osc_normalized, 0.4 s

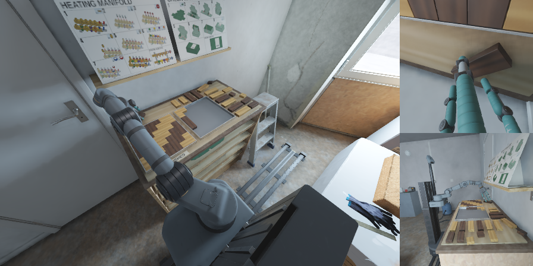R 817 25 54, 40 -39 -83, -59 58 -56, 64. Base. Camera 2 120 660, 52 -41 -75, -62 -79 0

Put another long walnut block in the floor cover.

[0.003, 0.000, -0.052, 0.000, 0.000, 0.000, 0.00, 0.000, 0.000, 0.000]
